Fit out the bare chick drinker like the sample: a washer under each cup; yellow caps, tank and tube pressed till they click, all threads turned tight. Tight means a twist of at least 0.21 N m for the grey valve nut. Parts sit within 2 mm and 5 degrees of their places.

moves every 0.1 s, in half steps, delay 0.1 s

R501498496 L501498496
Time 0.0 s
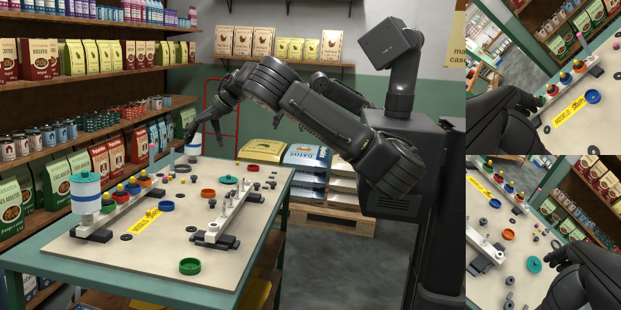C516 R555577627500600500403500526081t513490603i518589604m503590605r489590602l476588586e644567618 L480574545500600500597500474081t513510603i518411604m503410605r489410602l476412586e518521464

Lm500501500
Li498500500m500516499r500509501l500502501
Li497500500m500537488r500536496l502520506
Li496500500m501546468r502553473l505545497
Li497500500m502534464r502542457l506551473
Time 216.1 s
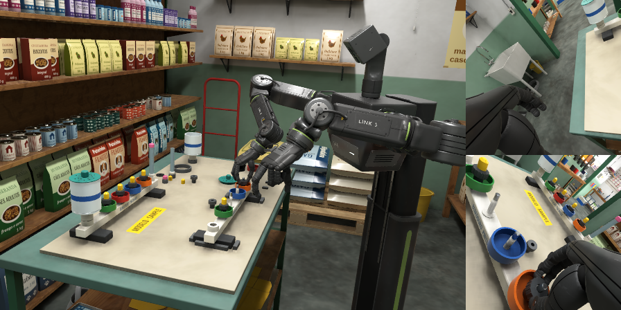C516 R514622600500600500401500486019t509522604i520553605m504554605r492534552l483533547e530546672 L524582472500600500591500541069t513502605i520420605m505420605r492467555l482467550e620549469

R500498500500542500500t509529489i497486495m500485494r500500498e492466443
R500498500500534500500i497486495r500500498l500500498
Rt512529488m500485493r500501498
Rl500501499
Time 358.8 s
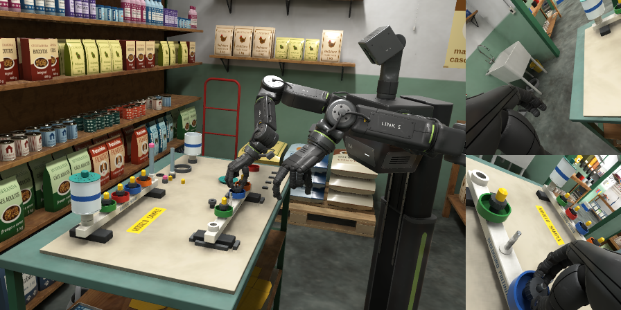C516 R508622582500600500403500475018t508522604i521552605m505553605r492535548l482534543e540546657 L536582470500600500591500541069t513502605i520420605m505420605r492467555l482467550e632549466

R501498498502538501500t514530487i497486495l500501499
R501498498502546501500
R501498498500540500500
R501498498500528500500
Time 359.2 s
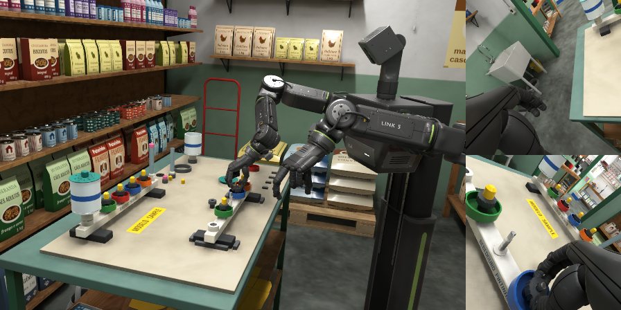C516 R508622582500600500400500494018t508522604i520552605m505553605r492536547l482535542e539546651 L536582470500600500591500541069t513502605i520420605m505420605r492467555l482467550e632549467

Rt516530487
hold
R501498498500502500500
Rt518531487
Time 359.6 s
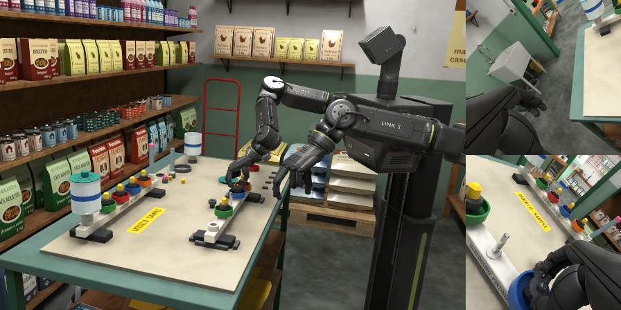C516 R508622582500600500400500502018t508522604i520552605m505553605r492536547l482535542e539546650 L536582470500600500591500541069t513502605i520420605m505420605r492467555l482467550e632549467

R501498498500504500500
R500498500500516500500e501490481
R500498500498530499500e503480465
R500498500498542499500e505472448
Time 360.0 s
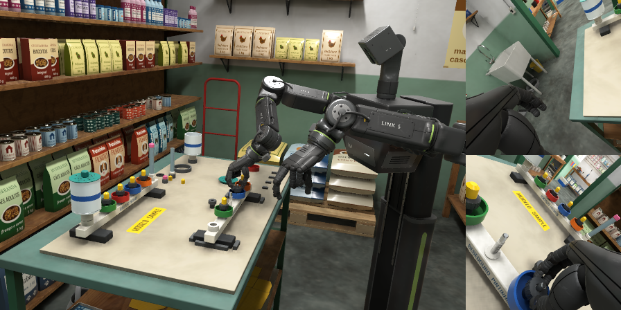C516 R508622582500600500400500508018t509522604i520552605m505553605r492536547l482535542e539545648 L536582470500600500591500541069t513502605i520420605m505420605r492467555l482467550e632549467

R501498498500546500500e507472443
R501498498500534500500
R501498498500520500500
hold
